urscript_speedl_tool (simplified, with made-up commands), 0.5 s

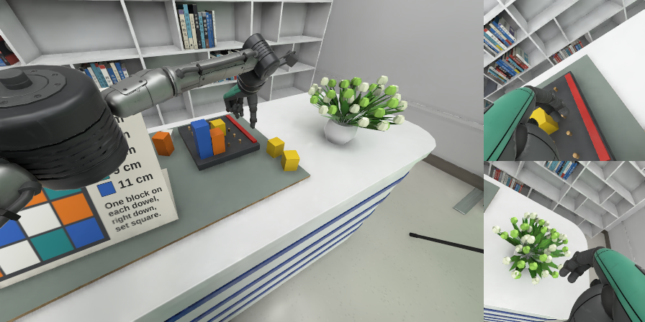R 467 -16 334, -1 100 -1, -20 1 98, 63, tips 15 8 125, 24 86 126, 6 85 125, -10 40 66, -21 39 59. L 12 267 504, 8 100 6, 52 1 -85, 62, tips 15 -8 124, 23 -85 125, 6 -85 125, -10 -41 64, -22 -40 58. Base. Head 0 22. Camera 386, 0 66 75, 100 0 0

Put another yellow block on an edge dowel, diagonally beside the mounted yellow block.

right: speedl(in_tool([0.000, 0.000, 0.000, 0.00, 0.00, 0.00]), a=5)
right: rq_move(88)
right: set_thumb([0.000, 0.000, 0.000])
right: set_index([0.000, 0.000, 0.000])
right: set_middle([0.000, 0.000, 0.000])
right: set_ring([0.000, 0.000, 0.000])
right: set_little([0.000, 0.000, 0.000])
left: speedl(in_tool([0.103, 0.147, 0.062, -0.01, 0.19, -0.02]), a=5)
left: rq_move(90)
left: set_thumb([0.000, 0.000, 0.000])
left: set_index([0.000, 0.000, 0.000])
left: set_middle([0.000, 0.000, 0.000])
left: set_ring([0.000, 0.002, 0.003])
left: set_little([0.001, 0.002, 0.003])
set_base([0.000, 0.000, 0.000])
set_head([0.00, 0.00])
